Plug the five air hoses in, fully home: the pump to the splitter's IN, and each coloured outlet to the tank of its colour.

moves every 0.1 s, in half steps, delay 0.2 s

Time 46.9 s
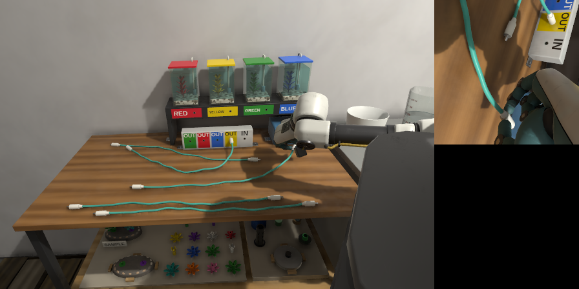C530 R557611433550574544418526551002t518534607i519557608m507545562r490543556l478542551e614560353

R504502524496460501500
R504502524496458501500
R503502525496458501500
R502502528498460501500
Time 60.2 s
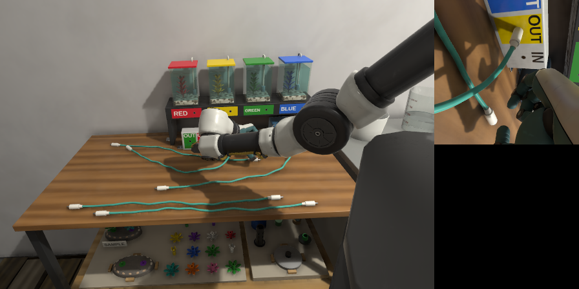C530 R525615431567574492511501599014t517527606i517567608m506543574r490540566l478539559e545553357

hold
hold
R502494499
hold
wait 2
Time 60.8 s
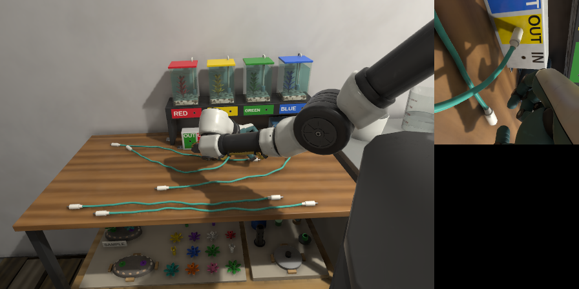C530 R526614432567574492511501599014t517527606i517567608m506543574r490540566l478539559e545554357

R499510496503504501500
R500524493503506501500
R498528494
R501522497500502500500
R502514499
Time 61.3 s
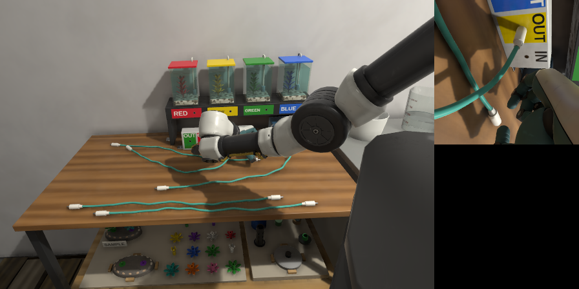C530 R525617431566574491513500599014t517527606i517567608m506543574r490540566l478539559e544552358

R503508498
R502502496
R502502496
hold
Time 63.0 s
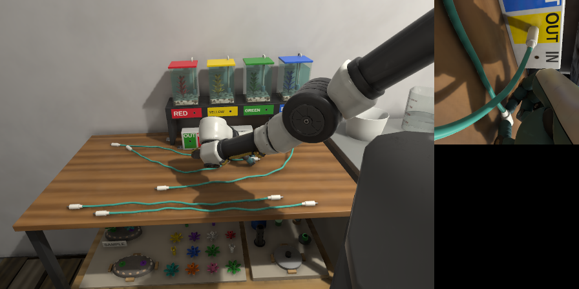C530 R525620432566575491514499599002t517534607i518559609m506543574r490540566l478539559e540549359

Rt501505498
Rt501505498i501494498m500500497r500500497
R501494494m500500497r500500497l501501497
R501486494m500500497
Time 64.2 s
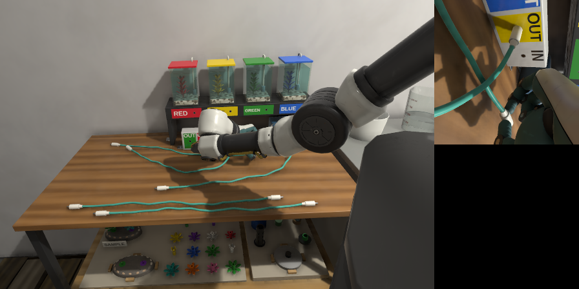C530 R526615431566574491514500599002t518534606i518558608m506544566r490541558l479541553e545553357

R510480500498494497500t500505498i501495497l500500501
R519466504494484495500t501508497i502492496l500501500
R529462507490474492500t501508496i502492495m500500498r499501498l500501499
R532468507486468490500t501509496i502491495l500501498
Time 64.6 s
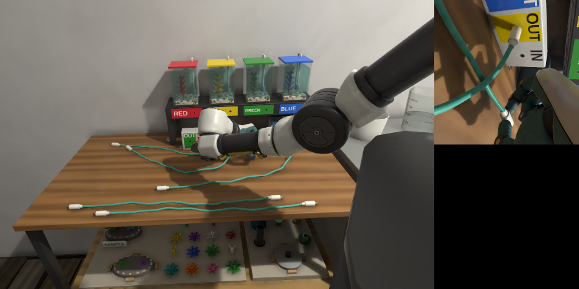C530 R526613431567573492512501599002t518534606i518558608m506545566r490541559l479541554e548555356

R535470508484464487500m500500497
R534472511482464488500r500501499
R533474509483464490500r500501499l500500499
R534474511485464489500
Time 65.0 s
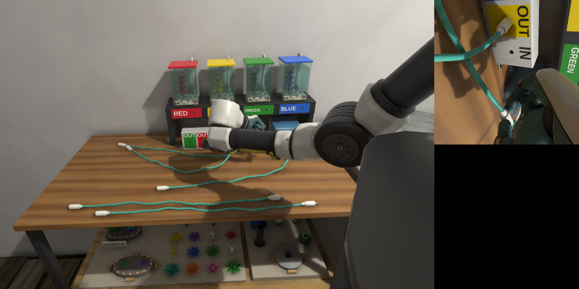C530 R532607433573569499493509599002t518534606i520558608m506545564r490542557l478542552e556560355

R536476509485464489500
R537476511484464487500
R536478509484464487500
R534478511485464489500
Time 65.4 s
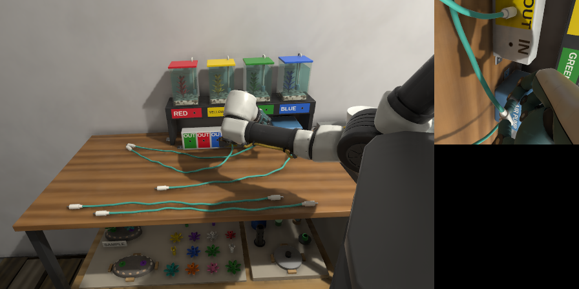C530 R539603436576564510470521593002t518534606i520558608m506545563r490543556l478542551e567564355

R535478512485464489500
R535478512483464490500
R537478511482464488500
R535480512482466488500
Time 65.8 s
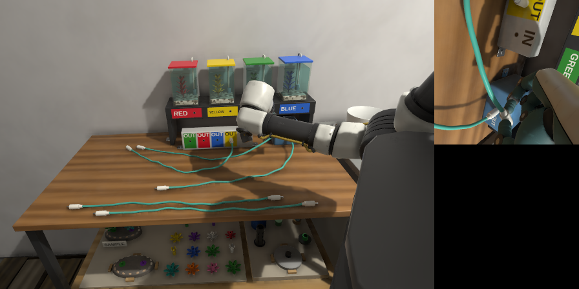C530 R546599440577559523450534580002t518534606i520558608m506545563r490543556l478542551e578565356

R535480512485466489500
R535480512485464489500
R536480514485464489500
R535482515483464490500
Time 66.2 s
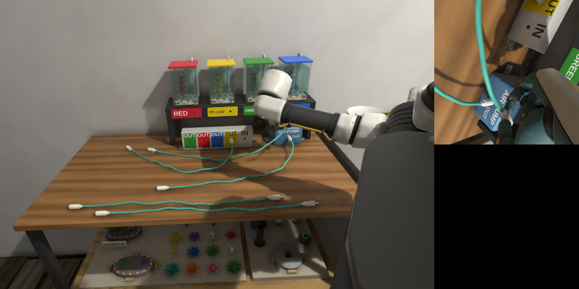C530 R553595443575556535436547561002t518535606i520558608m506545563r490543556l478542551e591562361

R533482516483464490500
R533484516482464488500
R533484516484466487500
R532484519485466489500
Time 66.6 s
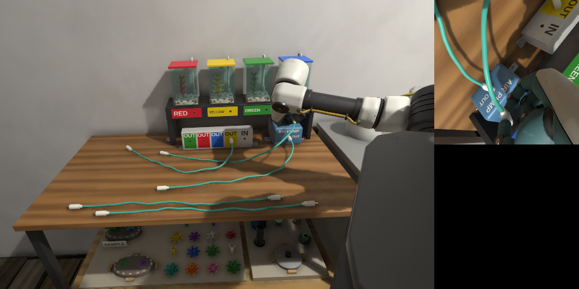C530 R560592447569555547428558537002t518535606i520558608m506545563r490543556l478542551e605556367

R532486522483464490500
R531488524483464490500t501510495i501490494
R525494529487474492500t501509496i501491495
R519498531492484496500
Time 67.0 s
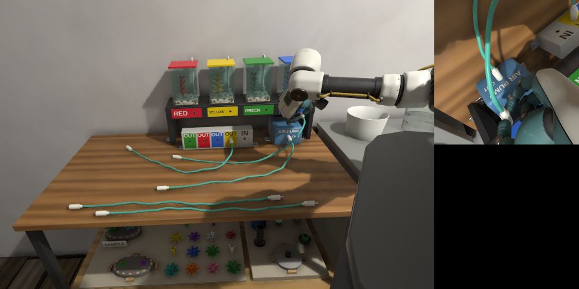C530 R567590452559556558427568509002t518535606i520558608m506545563r490543556l478542551e620539378

R509498520
hold
R499496498500500500500
hold
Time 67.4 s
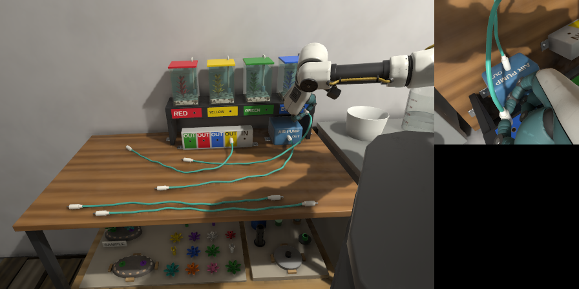C530 R570590457554557561429570498002t518535606i520558608m507545563r490543556l478542551e621535381

hold
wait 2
R497498499
hold
hold
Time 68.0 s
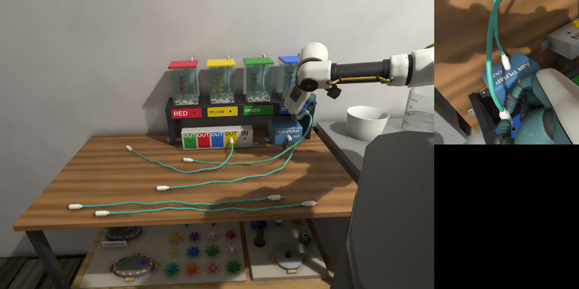C530 R570590457554557561429570498002t518535606i520558608m506545563r490543556l478542551e621535381

hold
R498498504
R495498511
R495498513
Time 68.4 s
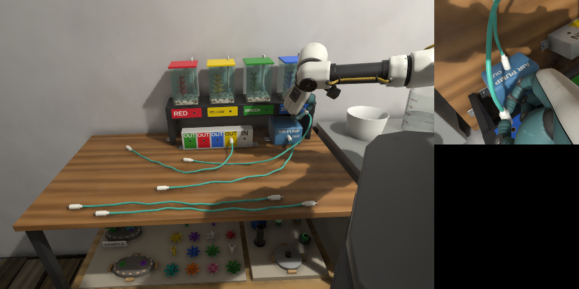C530 R570590457554557561429570498002t518535606i520558608m506545563r490543556l478542551e621535381

R497498514
R498498511
R498496508
hold
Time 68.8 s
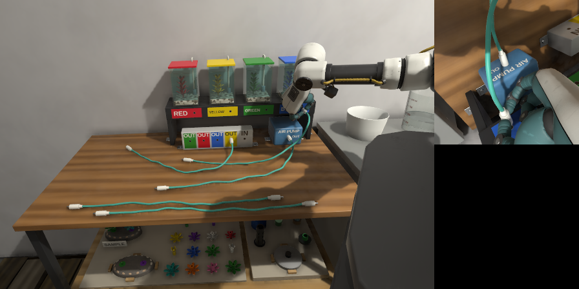C530 R570590460555557561429570498002t518535606i520558608m506545563r490543556l478542551e618537381

R499496503t501510495i500490494
Rt501511494i501488493
Rt502513493i502486492
Rt501515492i503485491
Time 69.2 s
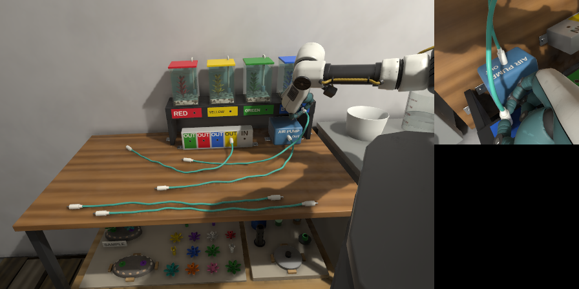C530 R569590461554557561429570498002t519535606i518558608m506545563r490543556l478542551e617538381

Rt501517490i502483489
Rt501519489i504482488
hold
hold
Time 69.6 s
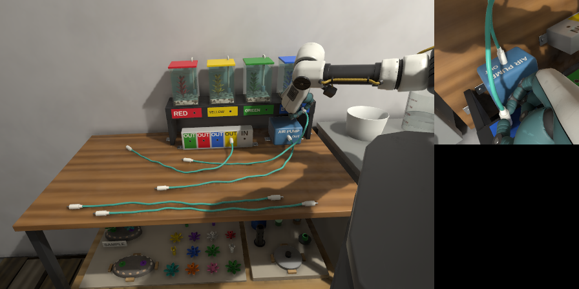C530 R569590461554557561429570498002t520535606i519558608m506545563r490543556l478542551e617538381

Rt501519488
hold
Rt501521487i505481487
Rt502525483i506477483
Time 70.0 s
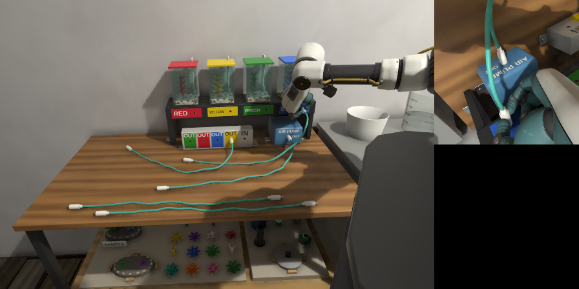C530 R569590461554557561429570498002t520535607i518558608m506545563r490543556l478542551e617538381

Rt502525482i506477482
R501496502499496498500i506476482
R501494504496492498500t501525482
R500494507494488499500
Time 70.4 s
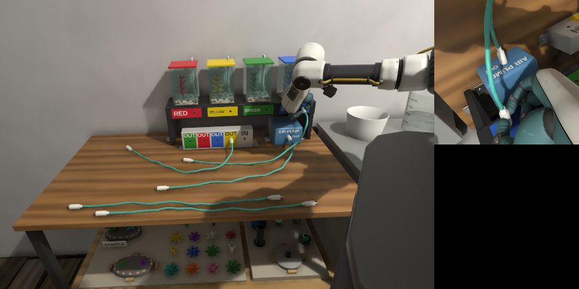C530 R569590461554557561429570498001t520535607i518558608m506545563r490543556l478542551e617538381

R502494511493488500500
R502494513493488500500
R502492513493488500500
R500492514496488501500
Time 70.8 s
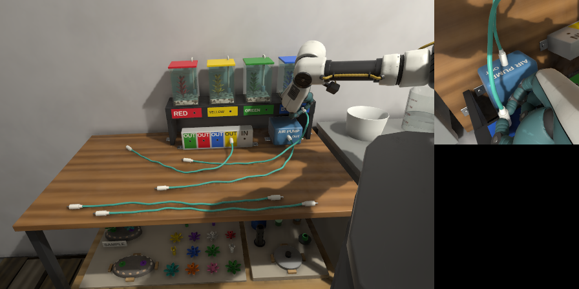C530 R569590462549560563430570488001t522535607i518557608m506545563r490543556l478542551e618535383

R501492516496488501500
R501492516497492499500
hold
R498494511
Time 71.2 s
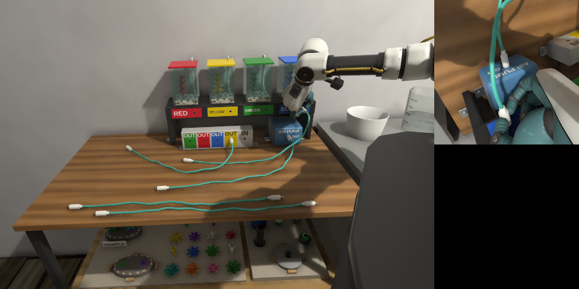C530 R569590463544563563430569480001t523535607i518557608m507545563r490543556l478542551e619532384

hold
hold
Rt497524482
Rt497516490i503484490
R498494504t499503499i500497499
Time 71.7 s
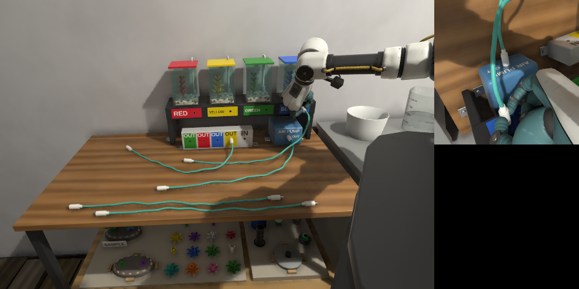C530 R569590463544563564431569480000t523536607i518557608m506545563r490543556l478542551e619532384

R498496501t500498500i500501500
Rt500496500i499504500
R498498494502504499500t499494501i499506500m500500502r500499501l500499501
R500500483509510499500t496494501i499506500m500499506r500500504l500500503
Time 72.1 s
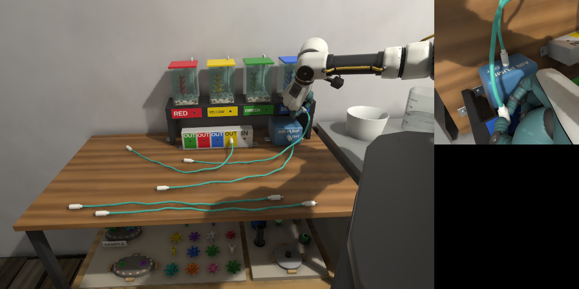C530 R569590463544563564431569480002t523534607i518558608m506545563r490543556l478542551e619532384

R502504472514516500500t496498500i500503500r500499505l500499504
R502504464520518501500t496500499m500500506r501497505l502497504
R501502470517516500500m500500506r500498505l501498505
R501500480510510500500r500499505
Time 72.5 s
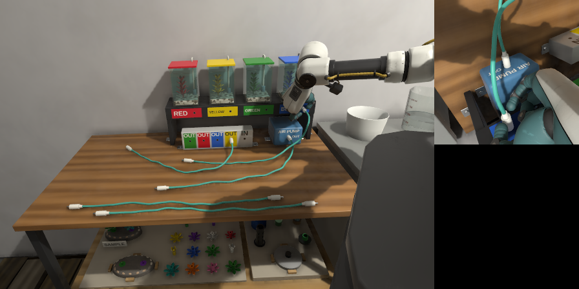C530 R570591459550557565429570492010t519529607i518564608m506544569r490541561l478540555e622534381

Rt499501500
R499498498l500500502
Rm500500501
hold
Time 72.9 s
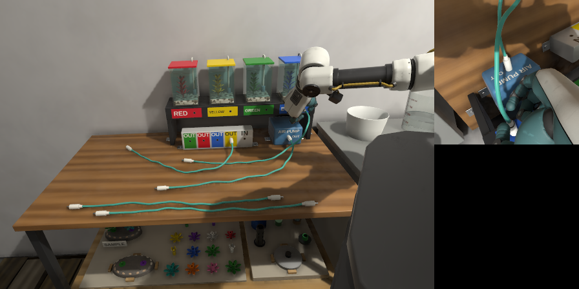C530 R570591457553554565429570499009t518530606i518564608m507544574r490540566l478539559e622536380

Rl501500500
hold
R499494503
R500492510499502498500t500503500i500496500
Rt500504500i500495500
R498496504t500504500i501495500
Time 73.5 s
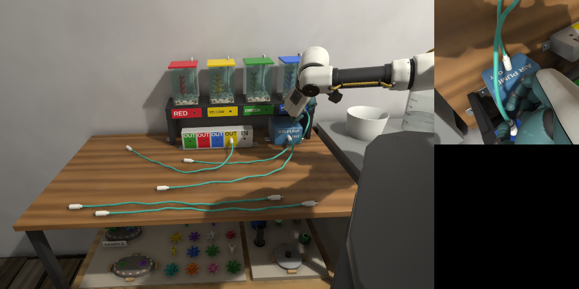C530 R570590458553554565429571499007t518531607i518563608m507543574r490540566l479539559e621536380

Ri501494500
Rt500502500i501494500
Ri500494500
Rt500500498i500497497
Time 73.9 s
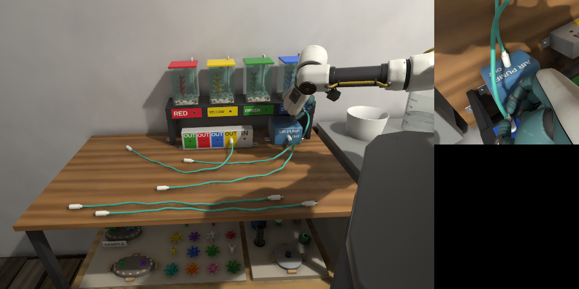C530 R570590459554555564430571499001t518535607i519558609m507543574r490540566l479539559e621537380

Rt500504496i501494494m500500497r500500497l500500498
Rt501509494i502490492
Rm500500497r500500497l501500497
Rt501510495i502489494m500500497r500500497l501501497
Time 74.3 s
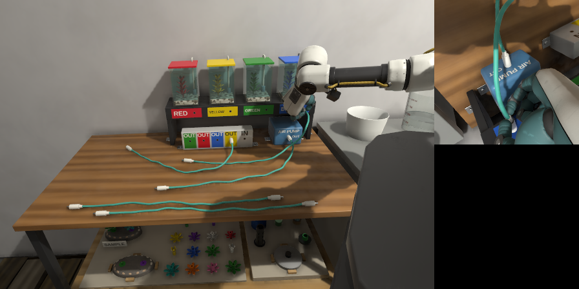C530 R570590459554555564430571499000t518535605i519556607m507544572r490540564l479539558e621537380

R496494501t501509496i502491496m500500497
R496494505t500506498i501494498m500500497r500500497l500500498
R497494507t500505498i501495498m500500497r500500497l500500498
R497494509t500506497i501494497m500500497l500500498
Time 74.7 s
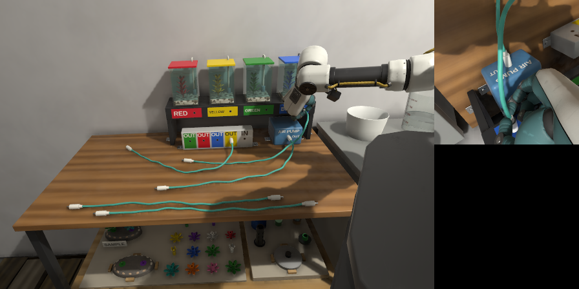C530 R570591459554555564430571499000t518536605i519553606m507544569r490540561l479540555e620537380

R497494514t500508497i501493497m500500497r500501497l500501498
R496492515t501509496i502492496m500500497l500501498
R497490517t501510496i502491496
R497490517m500501498r500501499l500501499
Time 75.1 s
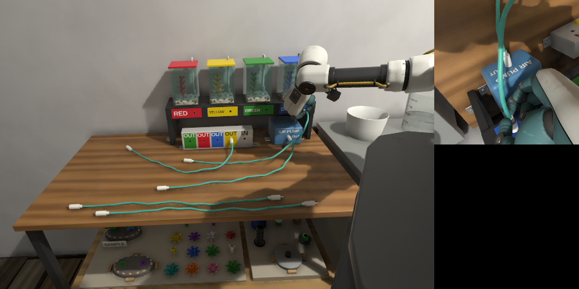C530 R571591459554555564429571498000t518536605i519553606m507544565r490541558l479540553e620537380

R497492517i498492496l500501499
R495488518m500501499r500501499
R496486519r499501499
R495486521503500501500
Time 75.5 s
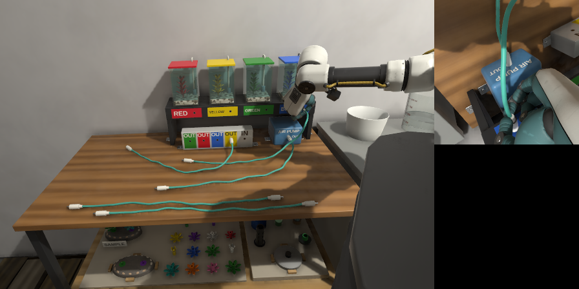C530 R571591459554555564429571498000t518537604i519553606m507545563r490542557l478542551e619538380

hold
hold
R496488519
R495488518
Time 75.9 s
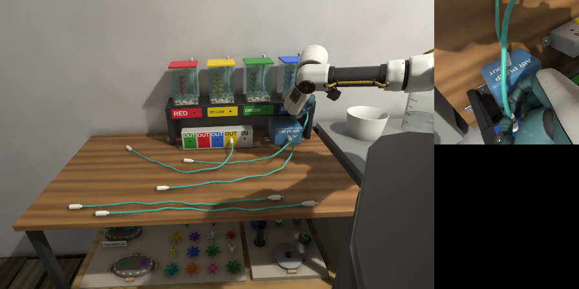C530 R571591459553555564429570498000t518538604i520553606m507545563r490542556l478542551e619538380

R496488519
R498488521
R497488524
R495488525
R495488525
hold
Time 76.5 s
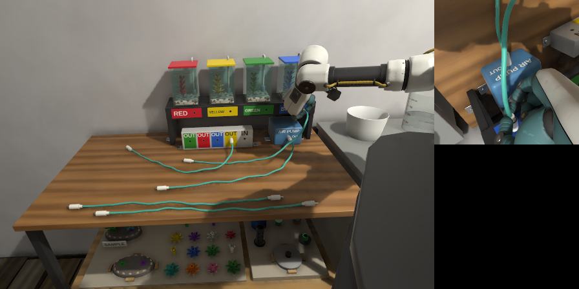C530 R571591460553556564429570498000t519538603i520553605m507545563r490542556l478542551e619538380

hold
R496488522
R496488519
hold
R498490521
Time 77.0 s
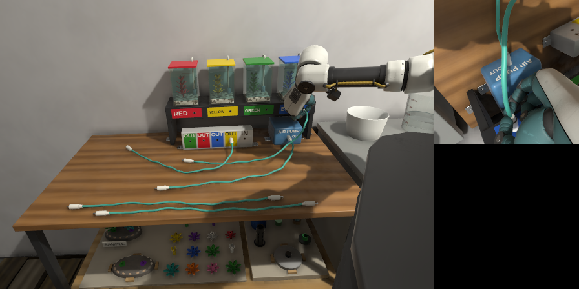C530 R571591460553555564429570498000t519538603i520553605m507545563r489542556l478542551e619538380

R497490524
R497488527
R497488527
hold
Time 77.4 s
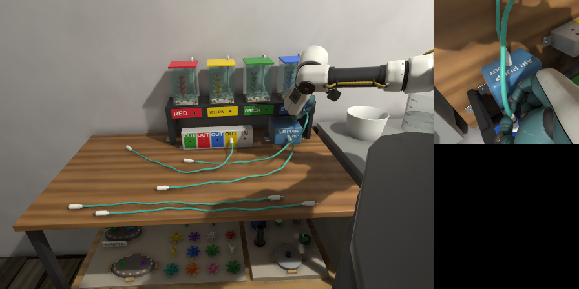C530 R571591460553555564429570498000t519538603i520553605m507545563r489542556l478542551e619538380

hold
hold
hold
R496490515t500507499i501493498m500500501r500501500l500500501
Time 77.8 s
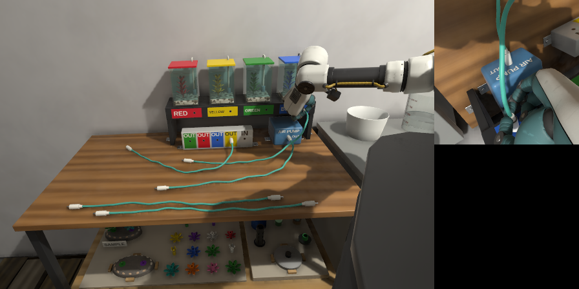C530 R571591460553555564429571498000t519538603i520553605m507545563r489542556l478542551e618538380

R497494507t500501501i500500501m500499505r500499504
R499496498t499495503i498508502m500499509r501498508l501499504
R499498491t499493504i498511502m499501508r500499506l501498505
R496496481t499492504i498511502m499500506r500499503
R495494472t499495501i499506501m500500502r500500502
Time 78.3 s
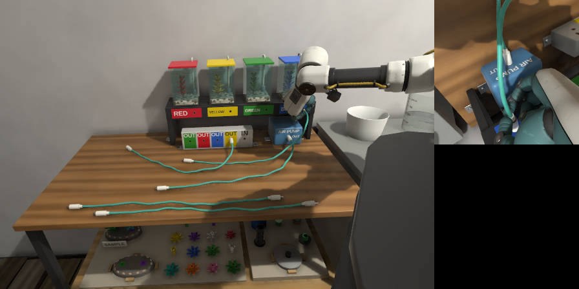C530 R571591460553554565429571499000t519537604i520554606m507544567r490541560l478541552e620537380

R494492477t499499499i499501500m500500501r500500502l500500502
Rt500501499i500499500m500500501r500500502
Rr500500502l500500502
hold
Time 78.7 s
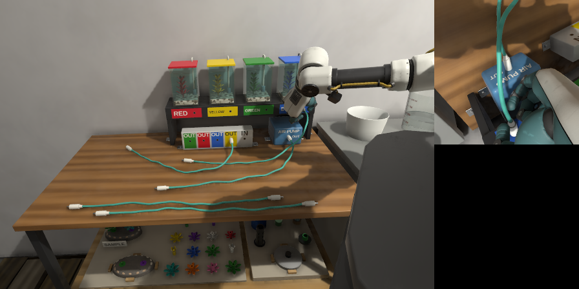C530 R570591456553555565429571499010t517530607i518565608m506544573r490541564l478540557e622536379

hold
hold
R500496493t499496500i499503500l501499501
R498494487
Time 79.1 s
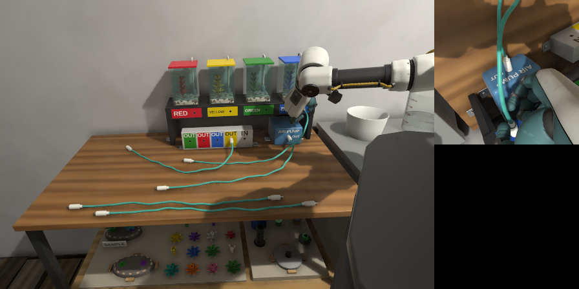C530 R570591456553555564429571499008t518531607i518564608m506544574r490541566l478540559e622536379

R490484478499504503500t500497500
R480474470498510508500i500501500
R467470467499518516500
R460476467499526523500
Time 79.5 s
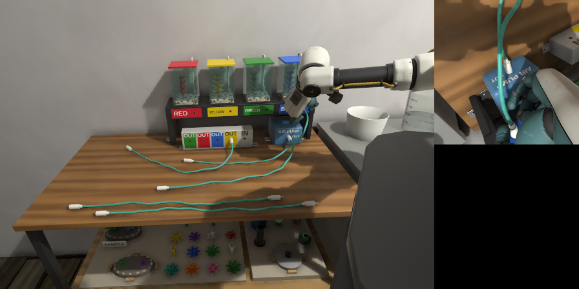C530 R570590454554555564429570499013t517527607i517567608m506544574r490541566l479539560e623535379

R455482470498530526500
R455486473497532527500
R453486474497532527500
R453488474499532527500
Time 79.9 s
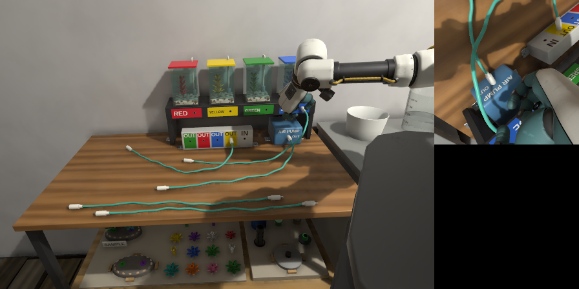C530 R562586447555565553420558513013t517527607i517567608m506544574r490541566l479539560e621537379

R453490474499532527500
R453492474498530526500
R453492474498530526500
R451492475498532526500
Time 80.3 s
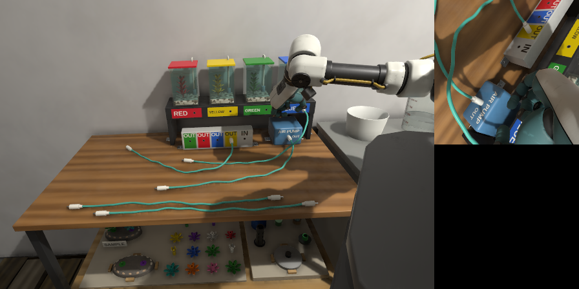C530 R552584442552576540415542531013t517527607i517567608m506544574r490541566l479539560e615544376

R452494477497532527500
R451494478498532528500
R452494477499530527500
R451494475499530527500
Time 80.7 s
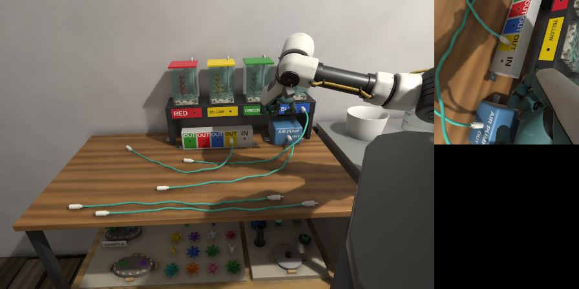C530 R544584437546584529416530546013t517527607i517567608m506544574r490541566l479539560e609550373

R453494474498530526500
R454496476498532526500
R452496477498532526500
R452498477498530526500
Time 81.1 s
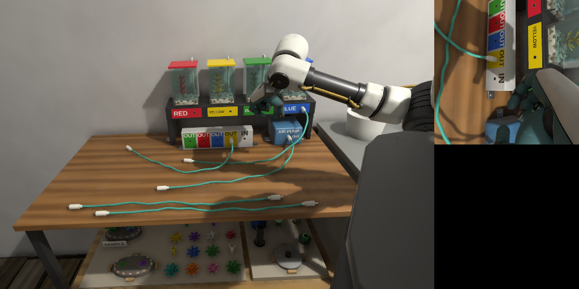C530 R534584432534592519424515563013t517527607i517567608m506544574r490541566l479539560e601556368

R454498479498530526500
R454498479499532527500
R454498479499532527500
R455498477498530526500
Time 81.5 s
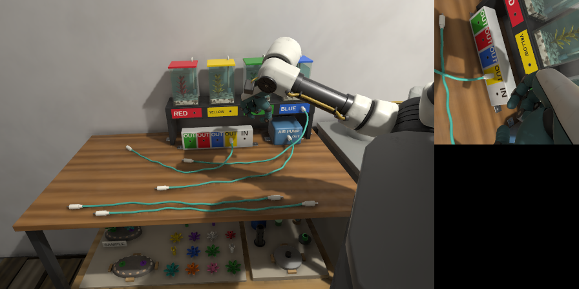C530 R524584428521597512438504578013t517527607i517567608m506544574r490541566l479539560e592562361

R455498477498530526500
R456498479499530527500
R456498479498528526500
R462498480498524521500
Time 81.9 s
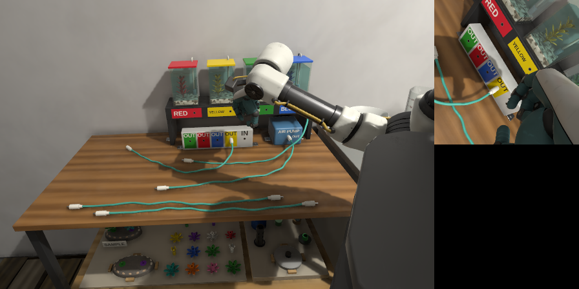C530 R514584423503600507459494591013t517527607i517567608m506544574r490541566l479539560e581567351

R476496487499514513500
R491498494501506504500
R499498498
hold
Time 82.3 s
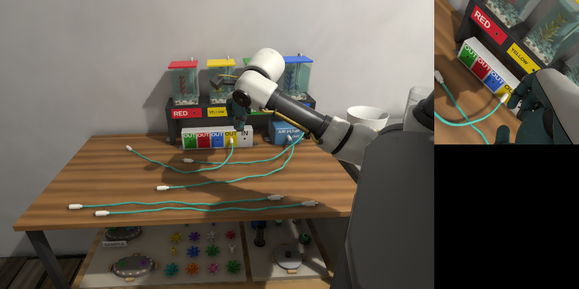C530 R507584420491599507472491596013t517527607i517567608m506544574r490541566l479539560e577568347

hold
B503500500
B512500498
B523499497
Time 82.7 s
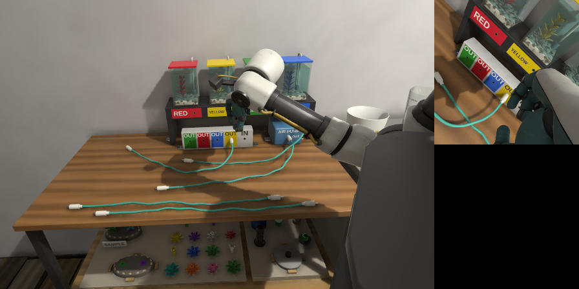C530 R507584420491599507473491596013t517527607i517567608m506544574r490541566l479539560e576568347

B531499496
B532499496
B527500496
B515500498
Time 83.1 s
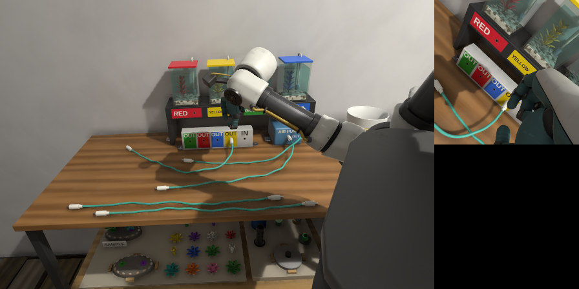C530 R500584426491599507474491596013t517527607i517567608m506544574r490541566l479539560e567568353

hold
hold
hold
hold
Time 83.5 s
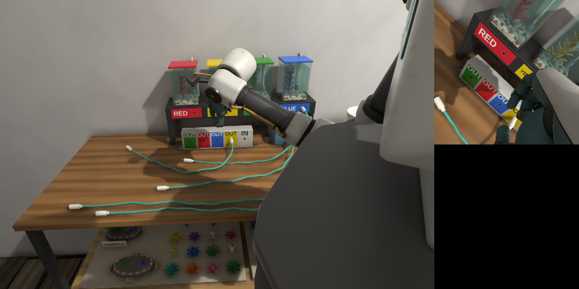C530 R495584429492599507474491596013t517527607i517567608m506544574r490541566l479539560e565568354

hold
hold
hold
hold
